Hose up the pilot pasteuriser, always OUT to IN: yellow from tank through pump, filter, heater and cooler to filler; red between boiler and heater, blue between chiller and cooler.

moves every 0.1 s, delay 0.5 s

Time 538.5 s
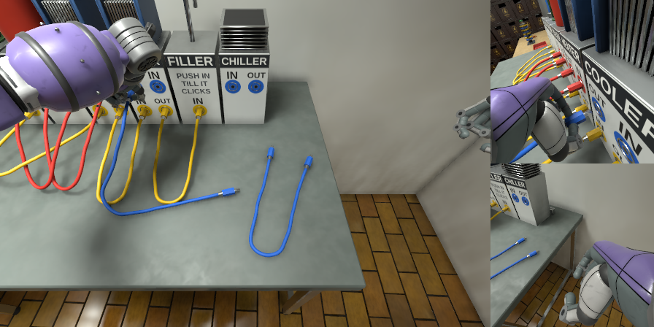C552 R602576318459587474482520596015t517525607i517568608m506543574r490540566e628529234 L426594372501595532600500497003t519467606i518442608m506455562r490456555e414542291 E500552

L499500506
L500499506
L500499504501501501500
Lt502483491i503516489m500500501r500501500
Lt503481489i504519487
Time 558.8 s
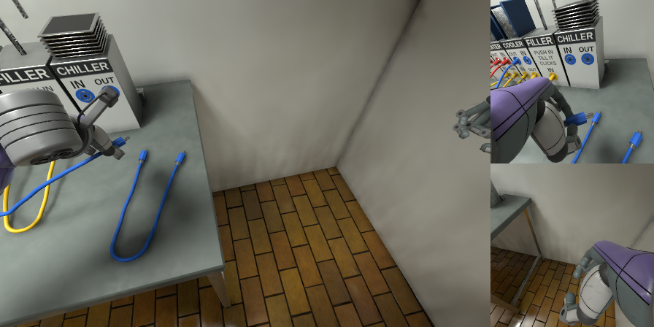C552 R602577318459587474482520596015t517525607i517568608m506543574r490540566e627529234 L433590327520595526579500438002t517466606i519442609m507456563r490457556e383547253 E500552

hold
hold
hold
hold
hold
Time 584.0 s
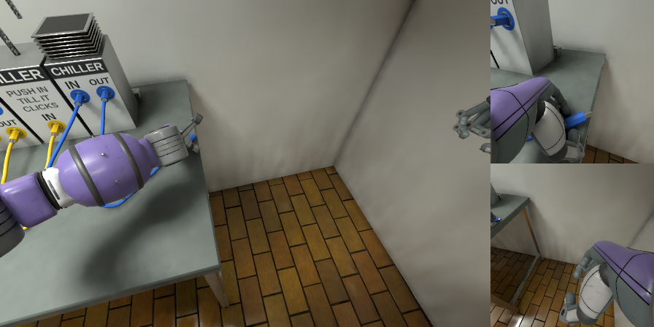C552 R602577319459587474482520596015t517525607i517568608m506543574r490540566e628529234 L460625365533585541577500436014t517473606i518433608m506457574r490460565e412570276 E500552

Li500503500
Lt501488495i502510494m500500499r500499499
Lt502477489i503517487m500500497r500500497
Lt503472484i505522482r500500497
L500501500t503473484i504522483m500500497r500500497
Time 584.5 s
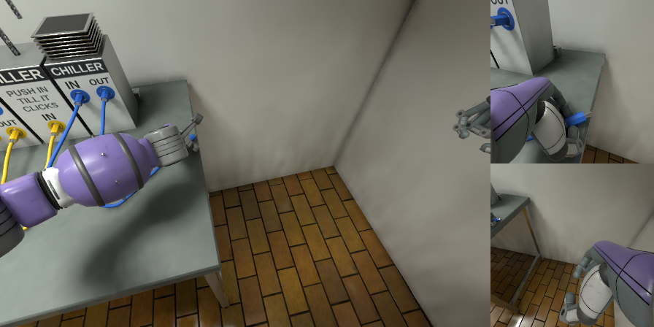C552 R602577319459587474482520596015t517525607i517568608m506543574r490540566e628529234 L460625365533585541577500436007t518470606i518440608m506456574r490460565e412570276 E500552

Lt502477488i503520487m500500497r500500497
Lt502481490i503518489m500500497r500500497
Lt502478487i504521486m500500497
Lt503476484i505523483m500500497r500499497
Lt503473482i505525481m500500497
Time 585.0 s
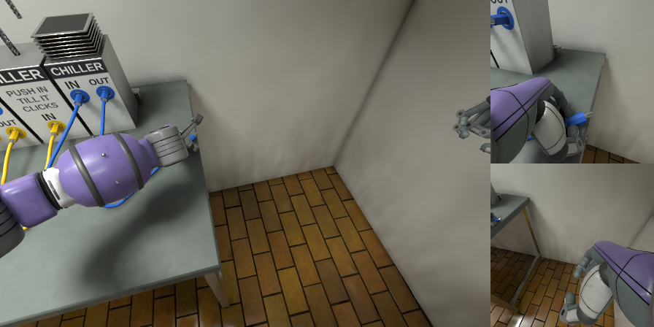C552 R602577318459587474482520596015t517525607i517568608m506543574r490540566e628529234 L460625364533585541577500436003t518467605i519442607m506456571r490460562e412570276 E500552

L500499500m500500497r500499498e498496501
L499493500m500500497r500499498
L498485500t504476484i506524483m500499498
L498476500t503480487i504521486m500499498r500499498
L497467499t503484491i504517490m500499498
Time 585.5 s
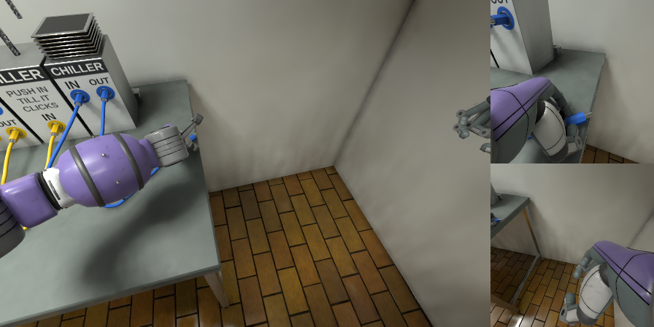C552 R602577318459587474482520596015t517525607i517568608m506543574r490540566e627529234 L460625365533585541577500436003t518466606i518442608m506456566r490459558e412570276 E500552

L491458498t502488493i503514492r500499499e484480500
L485451496e480476499
L479449494499497500500t501486492i503516490m500500501e480476497
L474454492498494501500t501483491i504518488r500500501e482478495
L469455491498492501500t502481489i505520486e482477493
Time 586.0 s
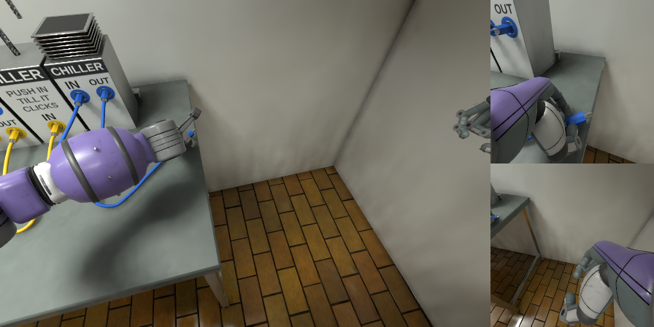C552 R602577318459587474482520596015t517525607i517568608m506543574r490540566e628529234 L459617364534585541577500436003t517466606i518442608m506455562r490457555e409566276 E500552

L465460490498491501500t503478487i504522484e482479491
L460464490498490502500t504476485i506524482e482480489
L456468489497489502500t503477486
L455473488497488501500t502481489i504520486
L453478488497488501500t502485493i504516490m500500499r500500499
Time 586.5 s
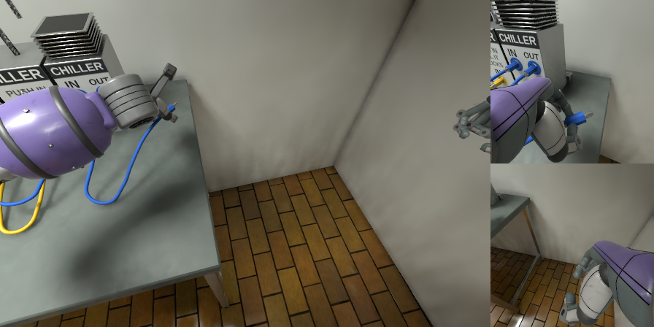C552 R602576318459587474482520596015t517525607i517568608m506543574r490540566e628529234 L449592361531586542581500441003t517466606i519441609m506455562r490457555e398553274 E500552

L449482488497487502500t501488494i503514491
L448486488496486502500m500501500e487486484
L447489488496486501500m500500501r500500501e488486484
L449493489497487501500
L447497490496486501500
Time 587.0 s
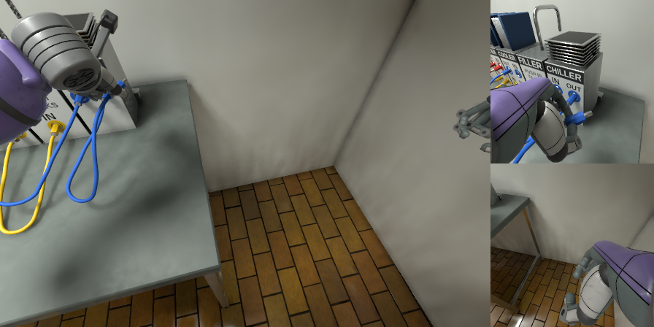C552 R602576318459587474482520596015t517525607i517568608m506543574r490540566e627529234 L426575355520588543591500459003t517466606i519442608m506455562r490457555e389544266 E500552

L447501491496486501500
L445505492496486501500
L447509493496486501500t501485492i504517489
L447514494496486501500t501486493i504516490
L450519497497487501500t501483492i504518488e501500501
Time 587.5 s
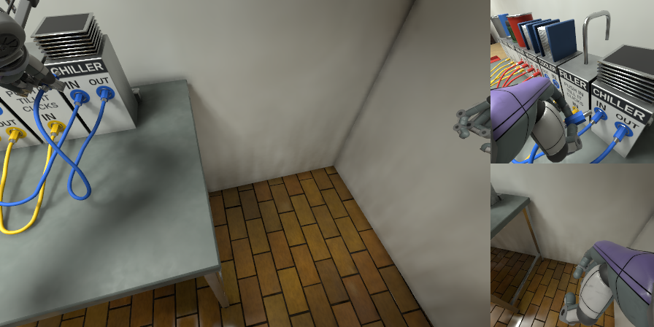C552 R602576318459587474482520596015t517525607i517568608m506543574r490540566e628529234 L397568349508591542598500482004t518466606i518441609m506455562r490457556e383539258 E500552

L452525501497488501500t501481490i505520486
L459529504498490500500t501478487i505522483
L469534507498494500500t502476485i506524481
L477533510499497501500t502474483i506526479
L487528510500499501500
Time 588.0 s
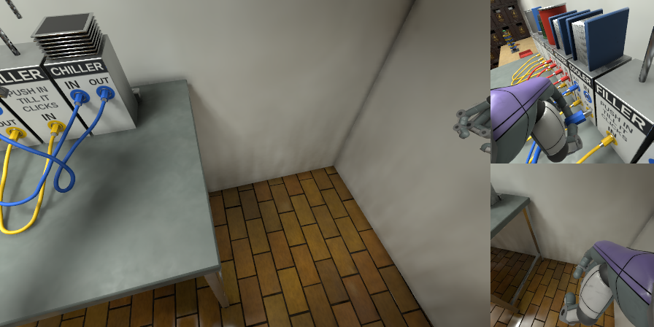C552 R602576318459587474482520596015t517525607i517568608m506543574r490540566e628529234 L368574344497594535600500509004t518466606i518441609m506455562r490457556e382538256 E500552

L494521509t502475484
L498510505
L500503502
hold
hold
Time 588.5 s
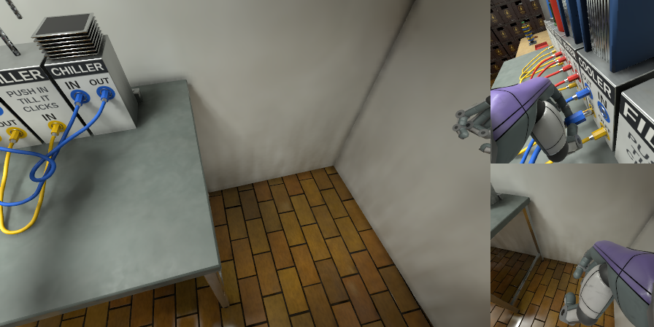C552 R602577319459587474482520596015t517525607i517568608m506543574r490540566e628529234 L350590347493595531598500522003t518466605i518441608m506455562r490457556e387544263 E500552

hold
L499499503499502499500
L498499506497503499500
L499499507
L499500506
L498500505
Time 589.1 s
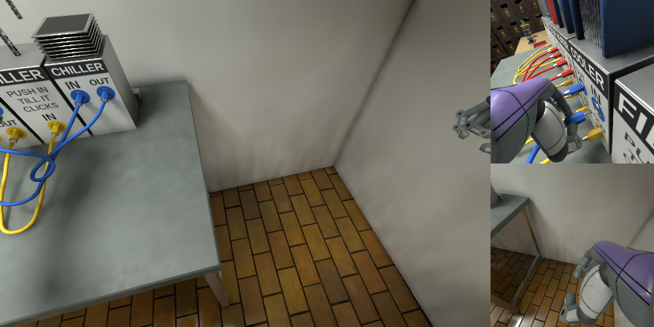C552 R602577319459587474482520596015t517525607i517568608m506543574r490540566e627529234 L349594349492595532598500522003t518466605i518441608m506455562r490457556e388545264 E500552

L499499505
L499499503
hold
hold
L501500505502502501500
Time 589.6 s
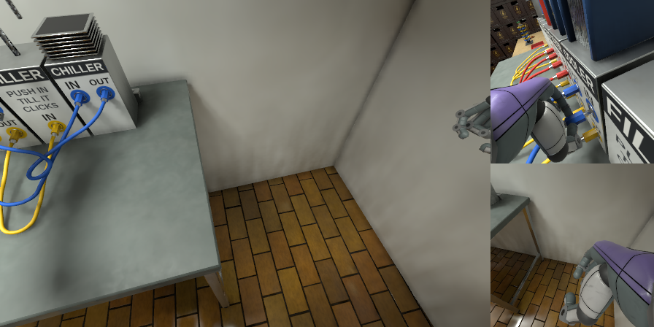C552 R602577319459587474482520596015t517525607i517568608m506543574r490540566e627529234 L348594352494595529598500520003t518466605i518441608m506455562r490457556e391545269 E500552

L502500508504503501500
L503499511504503501500
L504498513
L505498514501502500500
L506498516
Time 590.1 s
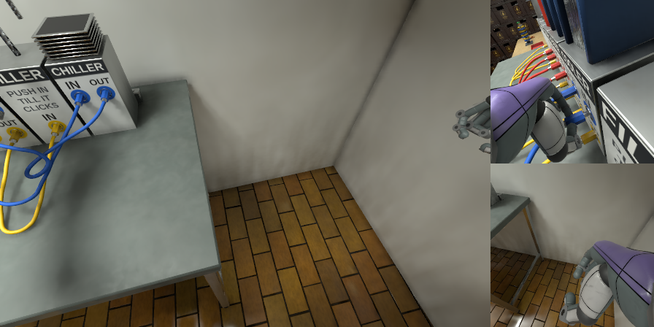C552 R602577319459587474482520596015t517525607i517568608m506543574r490540566e627529234 L348594353494595529598500520003t518466605i518441608m506455562r490457556e391545269 E500552

L506498519t504475484i506527480
L506498520
L507499518
hold
hold
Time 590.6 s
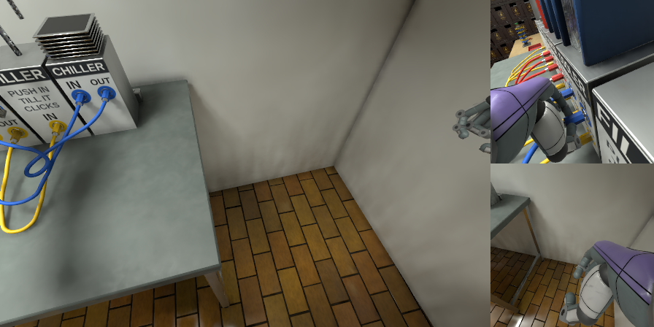C552 R602577319459587474482520596015t517525607i517568608m506543574r490540566e627529235 L348593356493594533598501519002t516465605i518440608m506455562r490457556e393545272 E500552

hold
hold
L503499507
L500500500
L500500498
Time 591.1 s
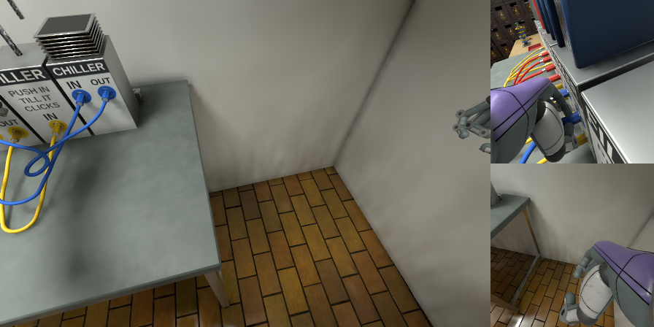C552 R602576319459587474482520596015t517525607i517568608m506543574r490540566e628529235 L348594358493594533598501519002t514463604i518438609m506455562r490457556e395545274 E500552

L500500497
L500500498
hold
hold
L500500496499500499500
